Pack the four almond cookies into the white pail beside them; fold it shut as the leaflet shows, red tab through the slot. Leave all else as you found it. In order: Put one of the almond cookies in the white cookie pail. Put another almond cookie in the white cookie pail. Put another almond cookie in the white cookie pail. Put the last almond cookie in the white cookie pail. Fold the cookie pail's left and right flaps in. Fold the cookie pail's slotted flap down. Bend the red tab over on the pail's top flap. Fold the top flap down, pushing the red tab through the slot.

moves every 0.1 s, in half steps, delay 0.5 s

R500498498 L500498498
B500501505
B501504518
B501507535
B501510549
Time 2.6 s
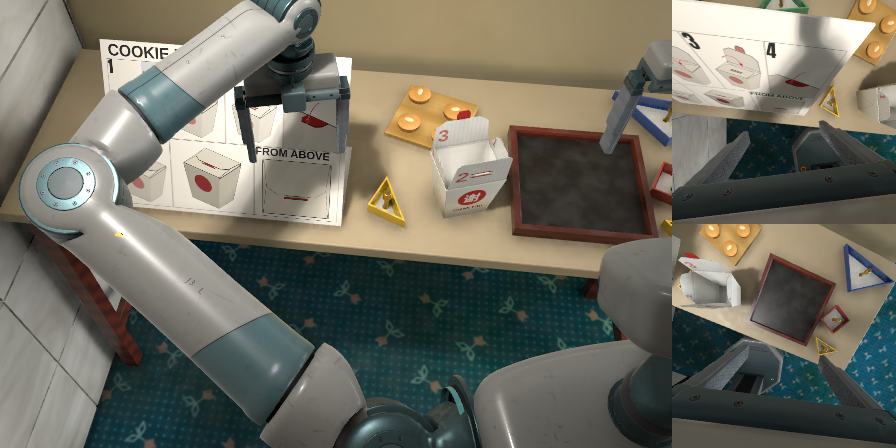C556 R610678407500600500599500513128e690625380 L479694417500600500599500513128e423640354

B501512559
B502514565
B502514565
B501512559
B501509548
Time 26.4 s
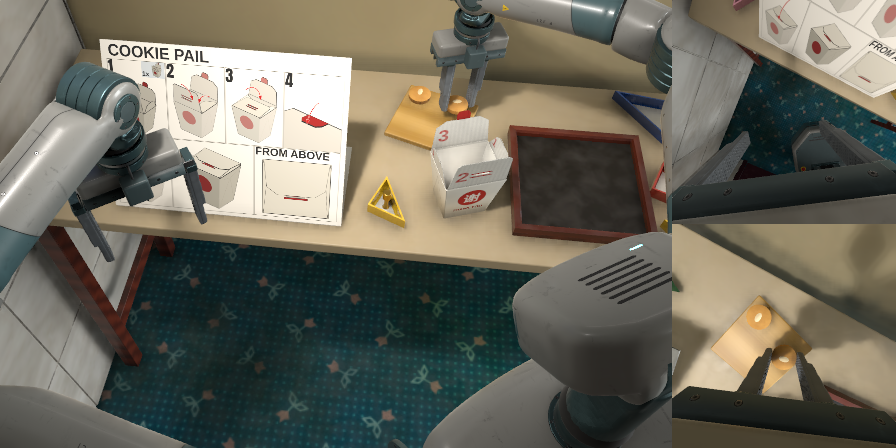C556 R555730481500600500598500520044e623656430 L429694378500600500589500546128e398640300

R498394403499500497500
R496418382e530452476
R495440369e532458477
R493466359e536470479
R493488354e532480483
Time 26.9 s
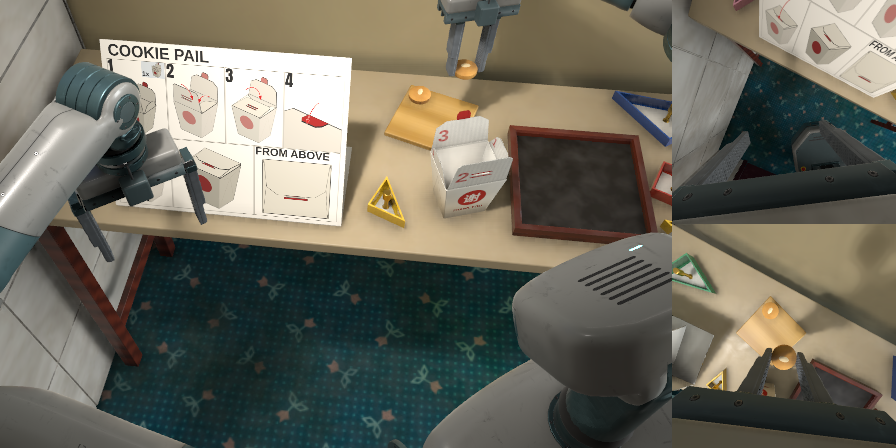C556 R554703476499600500598500520044e624643427 L429694378500600500589500546128e398640300

R494506357e528488486
R494516366
R495520388
R496518417
R499512449
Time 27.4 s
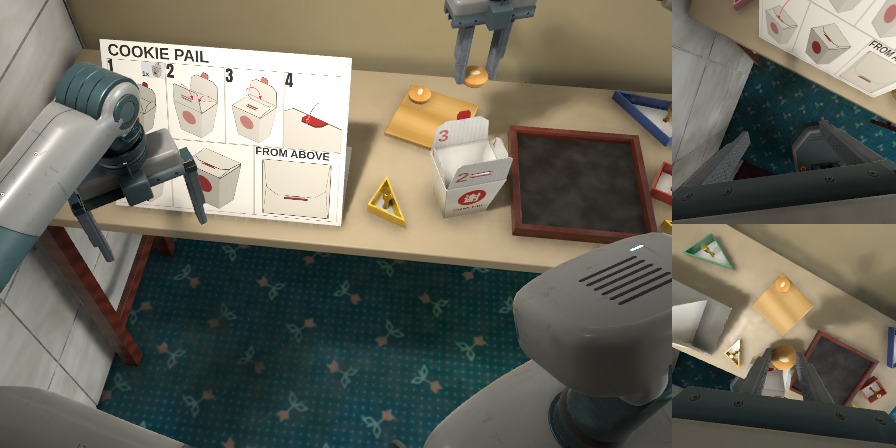C556 R553689452500600501598499520044e631633422 L429694378500600500589500546128e398640300

hold
hold
hold
R500498496
hold
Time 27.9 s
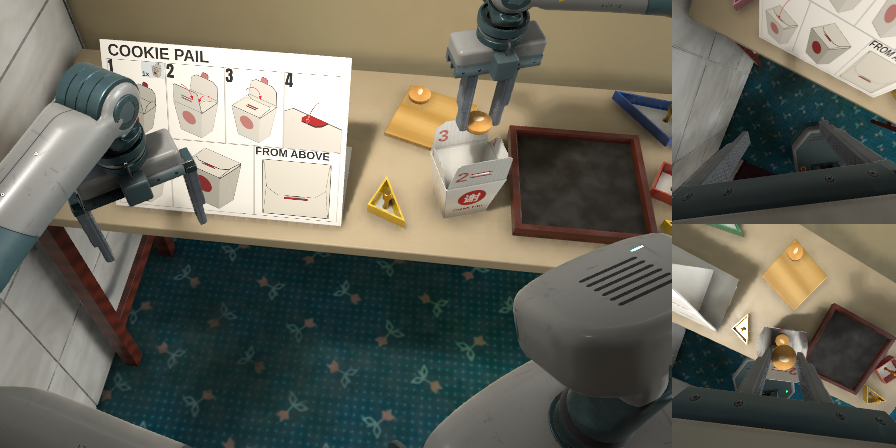C556 R551692429501600501598499520044e635631419 L429694378500600500589500546128e398640300

R499508497
R501526498
R501556498500498500500
R502590496e504540515
R502616496e501548518
R501632498e502558521
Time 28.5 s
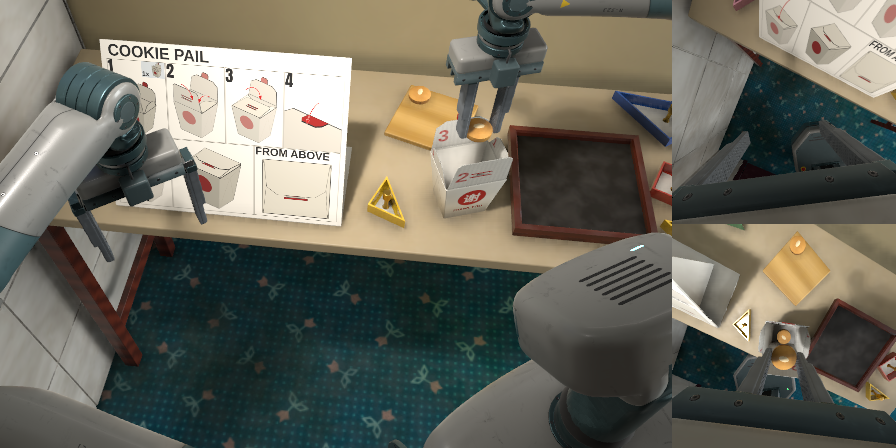C556 R551692427500600500598500520044e636631419 L429694378500600500589500546128e398640300

R501630498e497560521
R502616496
R502594496
R502574496501500503500
R501552498
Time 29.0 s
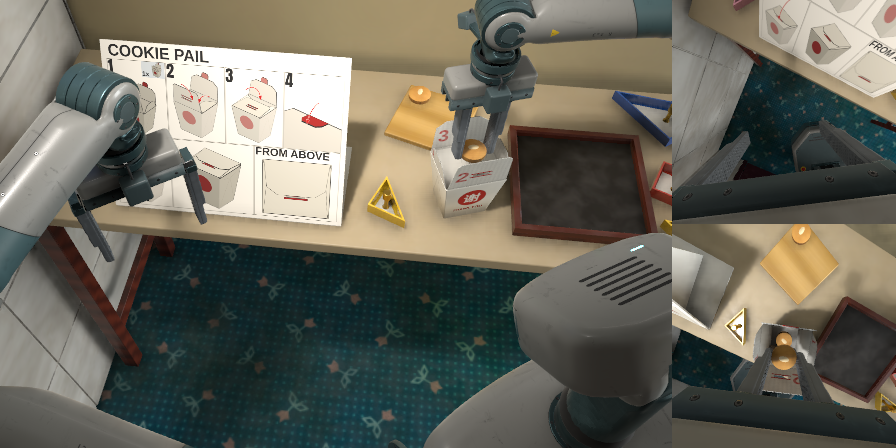C556 R551707427501600500598499521044e636637421 L429694378500600500589500546128e398640300

hold
R501510498500500500507
R501502498
hold
hold
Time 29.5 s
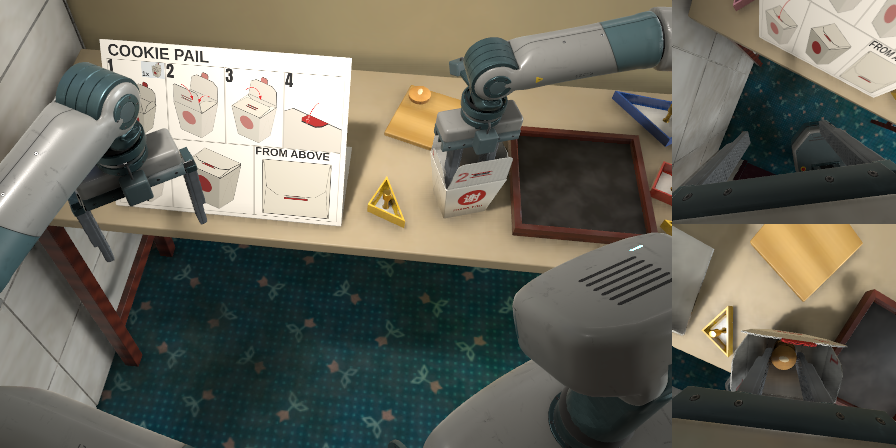C556 R551729427500600500598500521044e635647425 L429694378500600500589500546128e398640300

hold
hold
R501480498
R501458498
R501424498e502462490
R501396498e502448486
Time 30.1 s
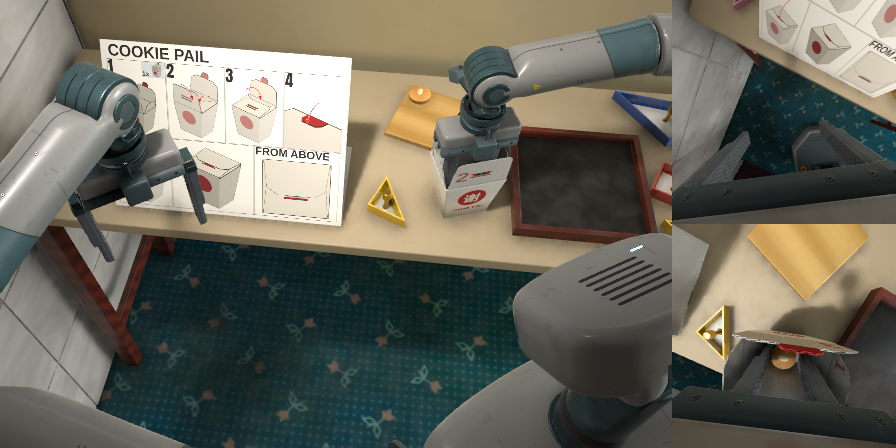C556 R551731427500600500598500521051e635649425 L429694378500600500589500546128e398640300

R501376498e501440483
R500364500e500438480
R501360503500500500500e496438480
R499364513e490444483
R492388542e478456490
R485422579500502500500e464476502
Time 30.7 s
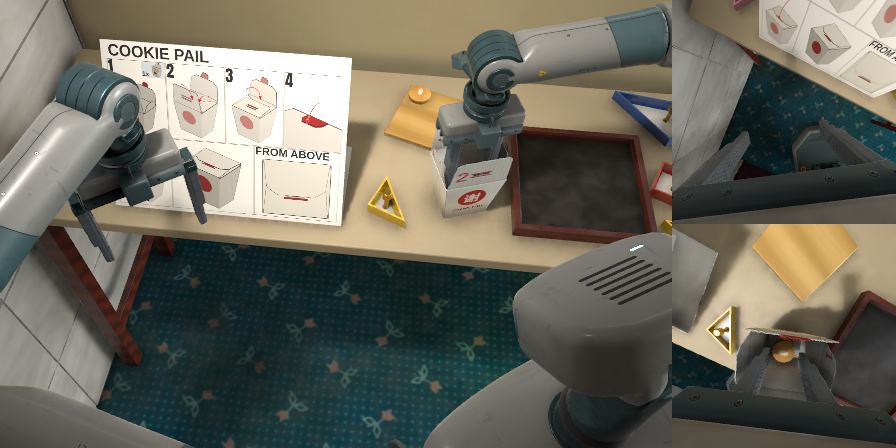C556 R551722427500600500598500521051e636645424 L429694378500600500589500546128e398640300

R479458611500504500500e450494513
R476488627500506500500e443508520
R476512632501506498500e437518524
R475528634503508499500e431526526
R477544630504508500500e429534527
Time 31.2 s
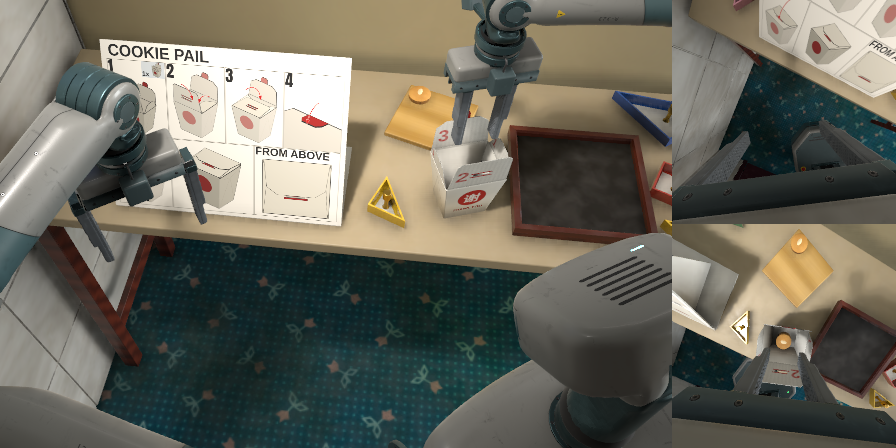C556 R551695429500600500598500520051e636633420 L429694378500600500589500546128e398640300

R479558626504510500511e429540527
R479572620504512500500e427546526
R480584614502512501500e426552524
R480592607504512502500
R484598600504510500500
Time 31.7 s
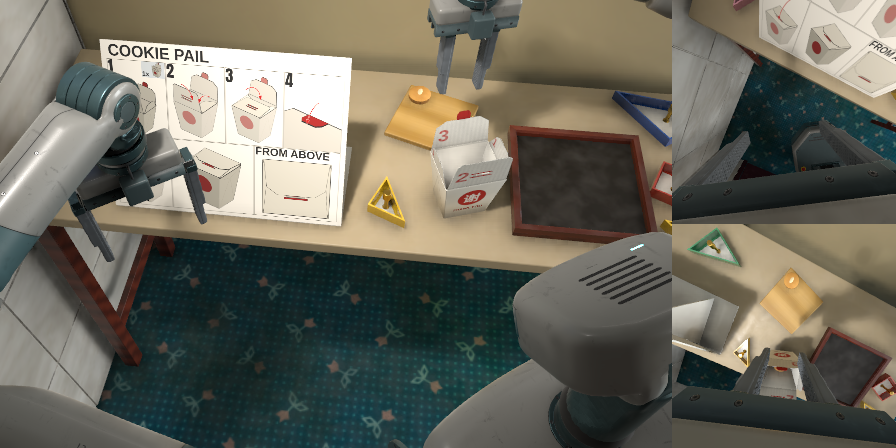C556 R546692454500600499599500517051e625633423 L429694378500600500589500546128e398640300

R486602590504508500500
R486602579504506500500
R491588559
R493568541
R498540523503502499500
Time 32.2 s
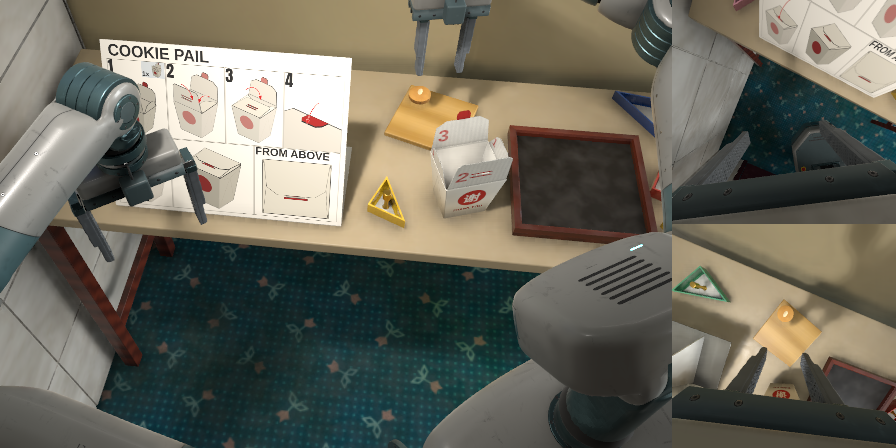C556 R541706478500600499600500509062e611642428 L429694378500600500589500546128e398640300

hold
R501506503
hold
hold
hold
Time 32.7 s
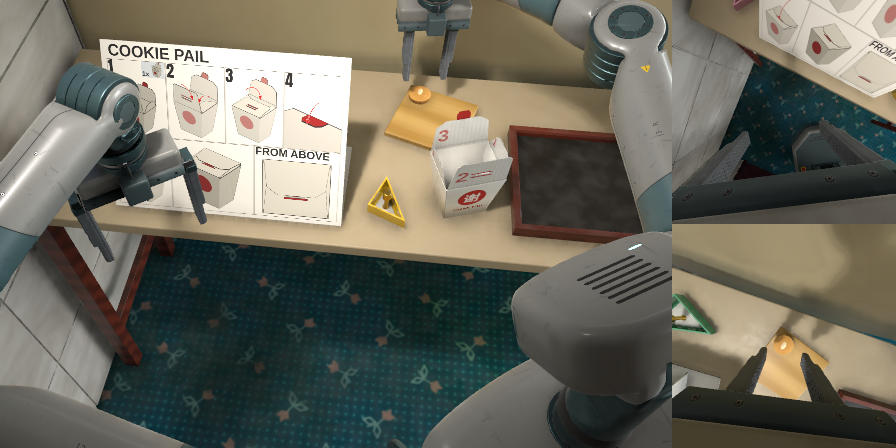C556 R539723492500600499600500505062e598654431 L429694378500600500589500546128e398640300

R500510496
R500524496
R499538493
R500546496
R500544496
